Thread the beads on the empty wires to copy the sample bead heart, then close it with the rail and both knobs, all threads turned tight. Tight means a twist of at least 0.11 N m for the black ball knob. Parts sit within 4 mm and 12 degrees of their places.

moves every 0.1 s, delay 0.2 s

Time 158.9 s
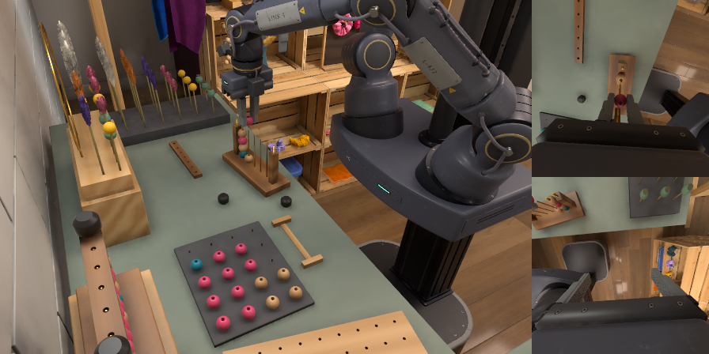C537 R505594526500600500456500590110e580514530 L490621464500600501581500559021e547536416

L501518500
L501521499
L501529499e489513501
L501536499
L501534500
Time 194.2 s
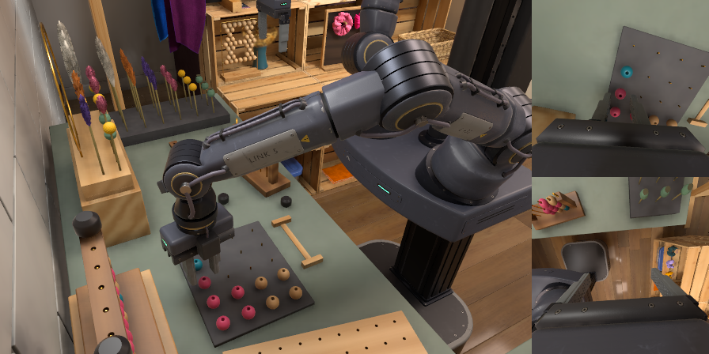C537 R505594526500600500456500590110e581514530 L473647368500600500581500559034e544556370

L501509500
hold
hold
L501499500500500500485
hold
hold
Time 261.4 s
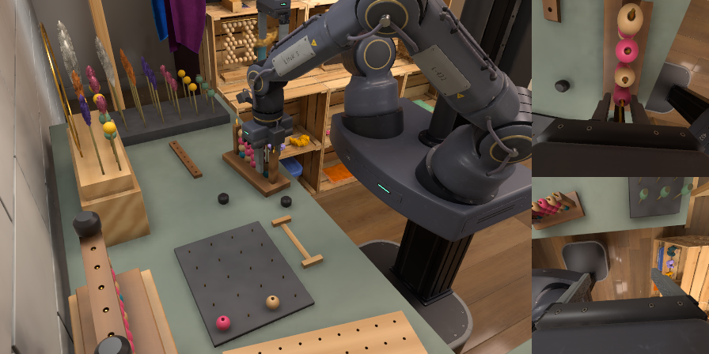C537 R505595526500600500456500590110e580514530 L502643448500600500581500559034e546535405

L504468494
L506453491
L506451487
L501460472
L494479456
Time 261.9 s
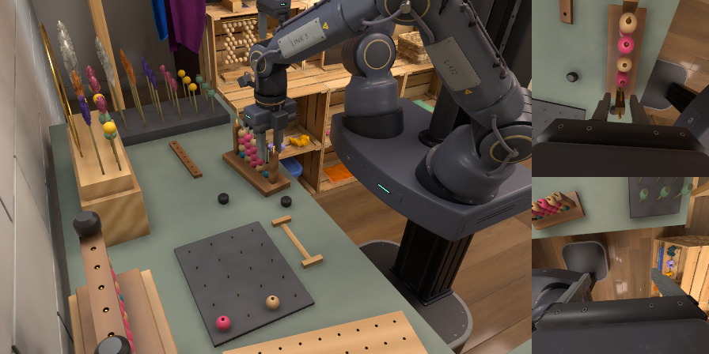C537 R505594526500600500456500590110e580514530 L503626445500600500581500559034e555528400

L491497446
L489507444
L489512445
L489514444
L490514445
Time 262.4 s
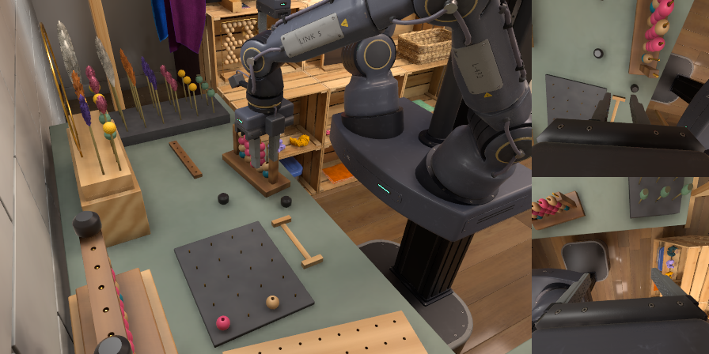C537 R505594526500600500456500590110e580514530 L498624419500600500581500559034e559527387

L489515446
L488515445
L489515446
L490514445
L490514445
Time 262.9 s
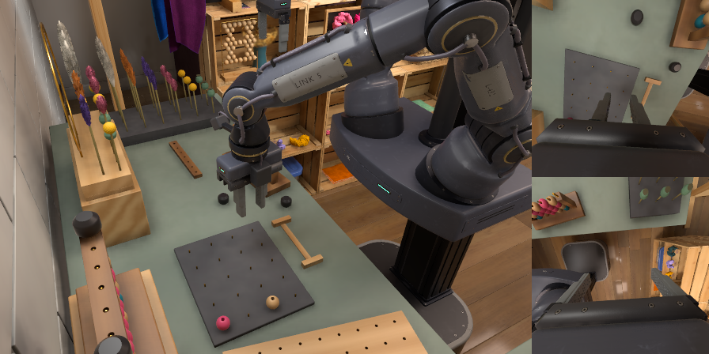C537 R505594526500600500456500590110e580514530 L492632390500600501581500559034e558534375

L489514446
L489514446
L489514445
L489514448
L491512454
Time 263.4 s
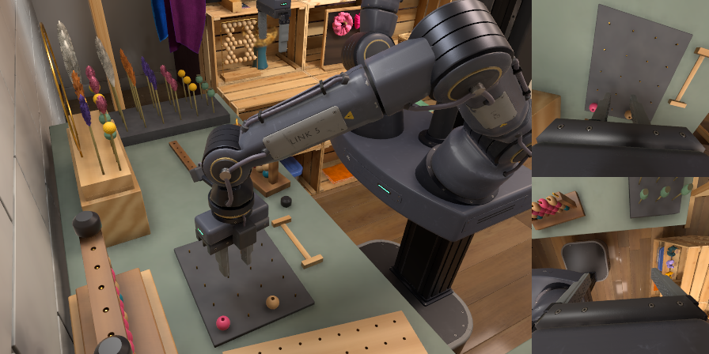C537 R505594526500600500456500590110e580514530 L486640362500600501581500559034e556545364

L493509466
L497504481
hold
hold
hold
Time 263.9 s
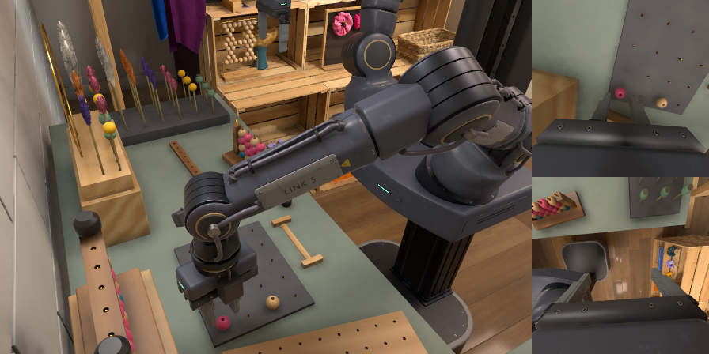C537 R505594526500600500456500590110e581514530 L483644347500600501581500559034e554553359

hold
hold
L500499501
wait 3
L500507501
L500514501
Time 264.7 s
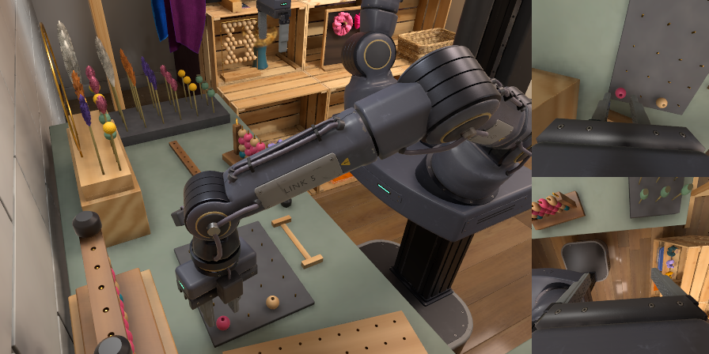C537 R505594526500600500456500590110e580514530 L483644347500600500581500559034e554553359

L501518500
L502516499
L501510500
hold
hold
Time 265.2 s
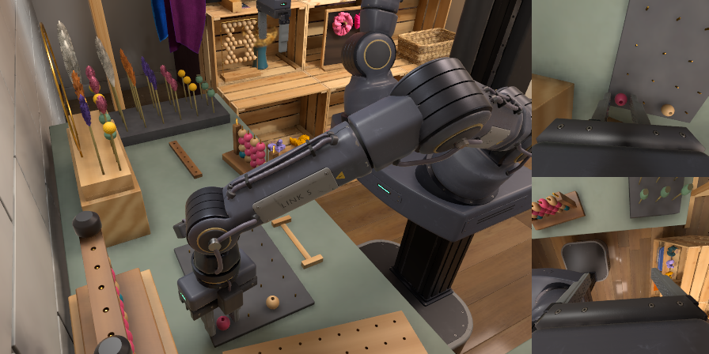C537 R505594526500600500456500590110e580514530 L483651347500600500581500559034e552557359

L501499500500500500485
hold
hold
hold
hold
L501499500
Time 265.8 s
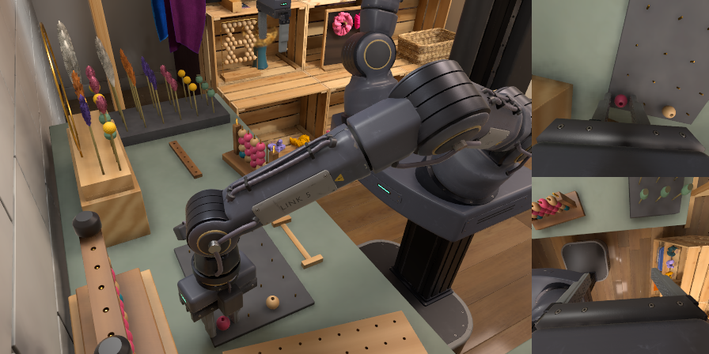C537 R505594526500600500456500590110e580514530 L483651347500600500581500559022e552557359

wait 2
L501483501500500500493
L502468504
L504463520
L508470539500500500504
L510477552
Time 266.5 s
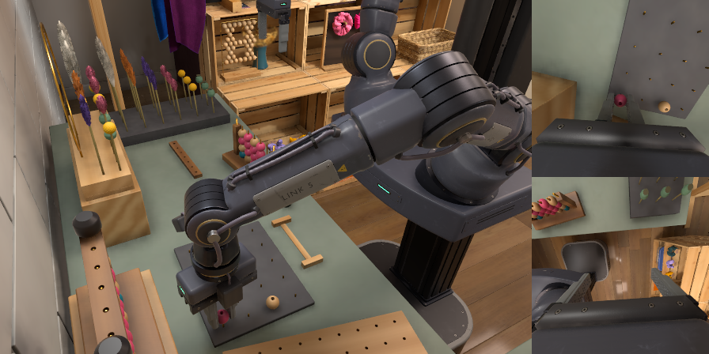C537 R505594526500600500456500590110e581514530 L483643348500600500581500559021e554550361

L511483556e507477517
L511486557e505481517
L511487557
L512487556
L512487556
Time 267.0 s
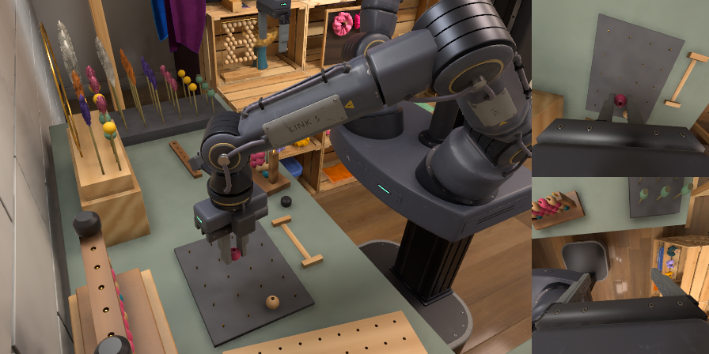C537 R505594526500600500456500590110e580514530 L488633376500600500581500559021e558538370

L511487556
L511487557
L512487558
L512487557
L512487557
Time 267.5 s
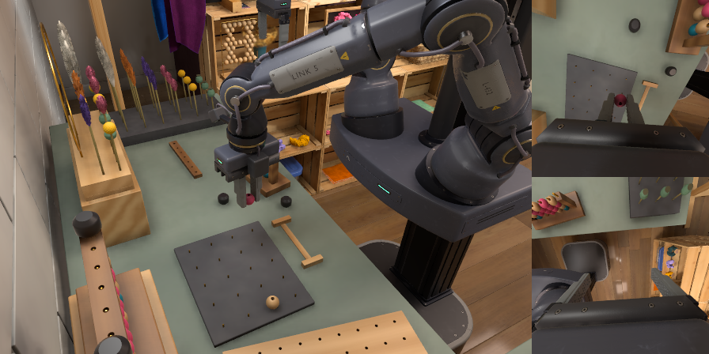C537 R505594526500600500456500590110e580514530 L493627405500600500581500559021e558530382

L511488557
L511491556500500500500
L512494556
L510497547
L508498538
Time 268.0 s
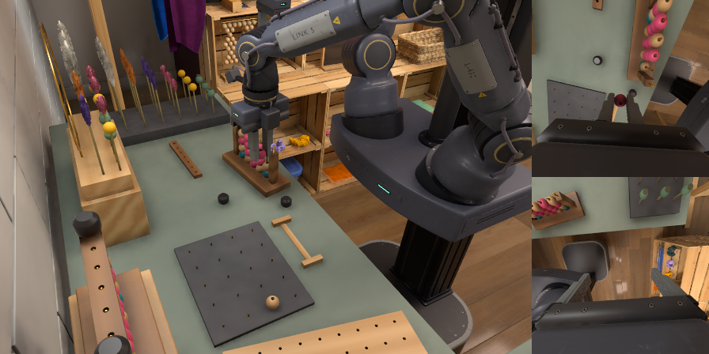C537 R505594526500600500456500590110e580514530 L499621435500600500581500559021e556527397

L505499521
hold
hold
L501499499
hold
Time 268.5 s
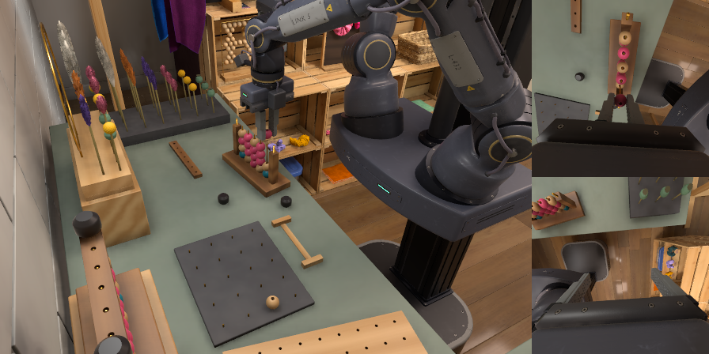C537 R505594526500600500456500590110e580514530 L501621448500600500581500559021e555527403

hold
L502499499
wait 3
L501507499
L501514499
L501523499
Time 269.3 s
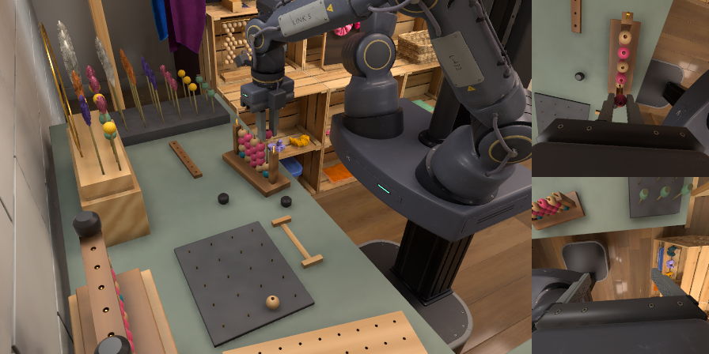C537 R505594526500600500456500590110e580514530 L501622448500600500581500559021e555528403

L501528499
L501530499
L502528500500500500513
L502518500
hold
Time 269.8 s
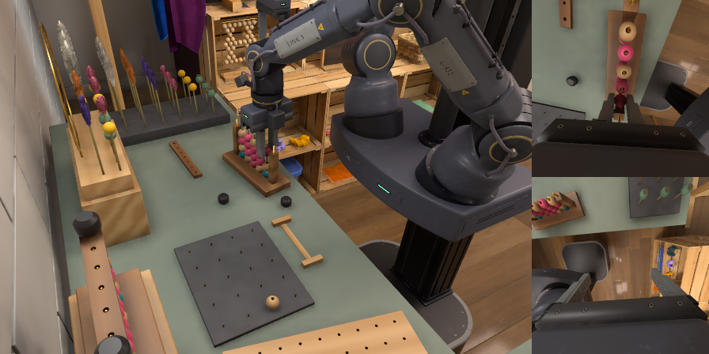C537 R505595526500600500456500590110e580514530 L501636448500600500581500559021e549533405

hold
hold
hold
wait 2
L504486496
L506471492
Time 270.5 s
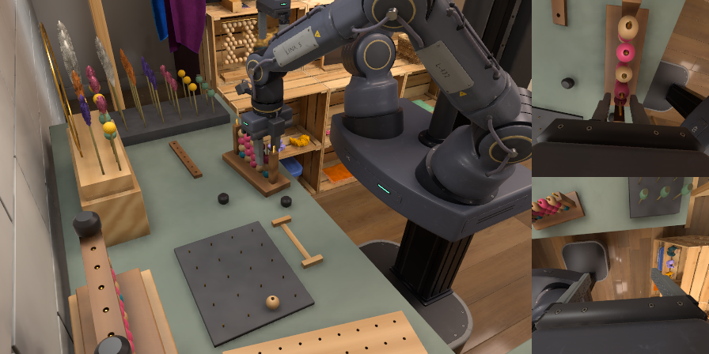C537 R505595526500600500456500590110e580514530 L501637448500600500581500559034e549533405

L508459484
L508460476
L506475464
L503495452
L501508445
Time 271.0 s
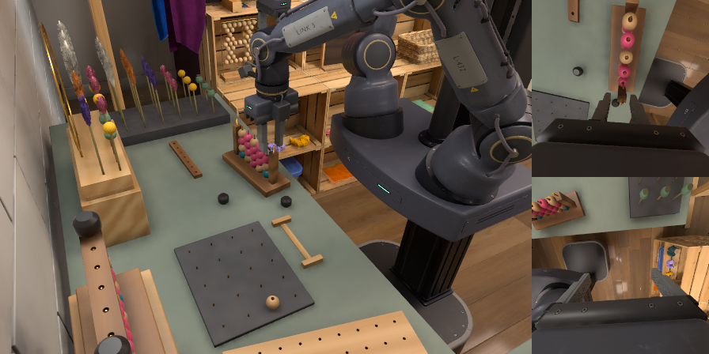C537 R505594526500600500456500590110e580514530 L504622440500600500581500559034e559525396

L500513445
L500515446
L501515447
L501516446
L501516446
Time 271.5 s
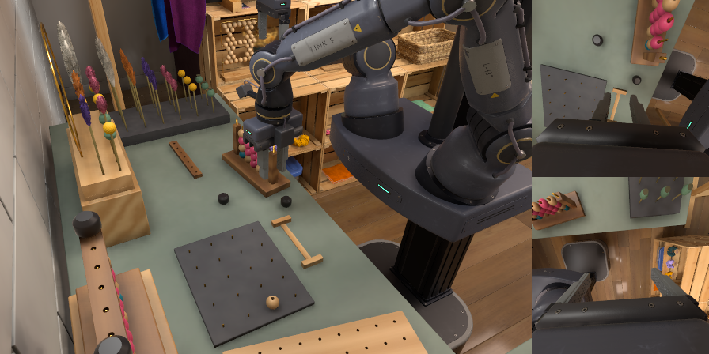C537 R505594526500600500456500590110e580514530 L504627413500600500581500559034e563526383

L501515447
L500515446
L500515447500500501500
L501516447
L501516448
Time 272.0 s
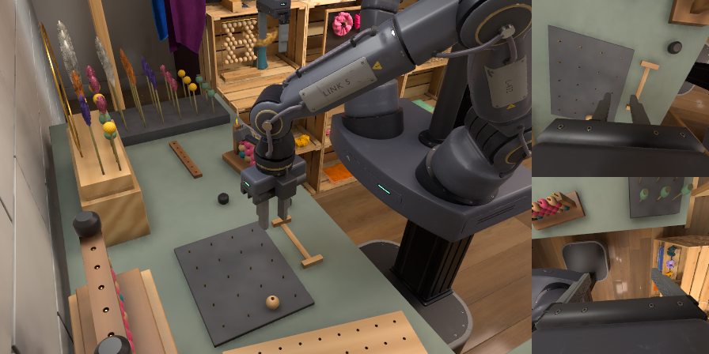C537 R505594526500600500456500590110e580514530 L504635385500600500581500559034e566531370

L500515450
L500512456
L500509467
L501505482
hold
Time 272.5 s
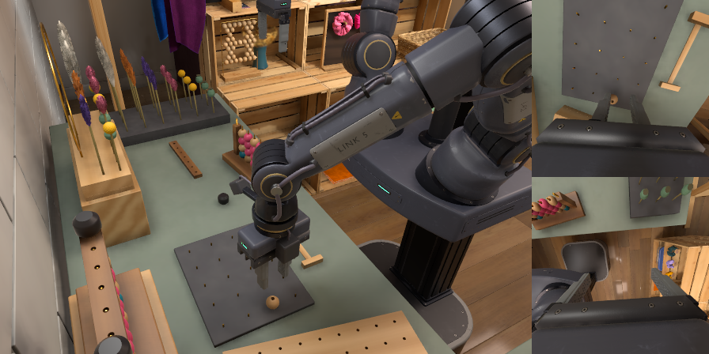C537 R505594526500600500456500590110e580514530 L504643360500600500581500559034e567538361

L501499500
hold
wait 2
L500500501
hold
hold
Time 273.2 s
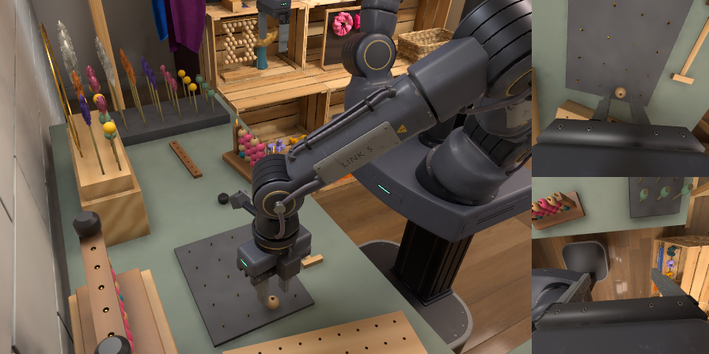C537 R505594526500600500456500590110e580514530 L504644357500600500581500559034e567538360

hold
L501507501e498506496
L501514501
L501518500
L501515500
L501510500
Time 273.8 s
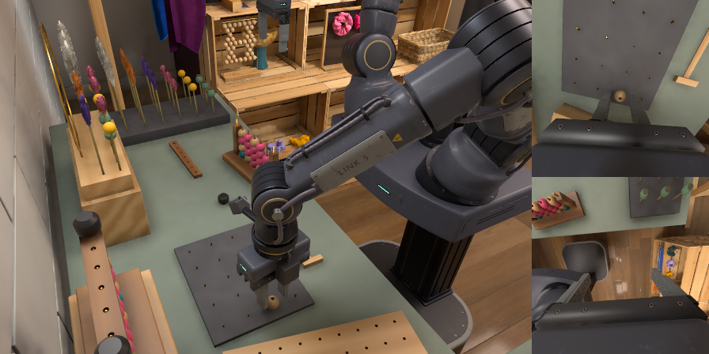C537 R505594526500600500456500590110e580514530 L504649357500600500581500559034e565541359

hold
hold
L501499500500500500485
hold
hold
hold
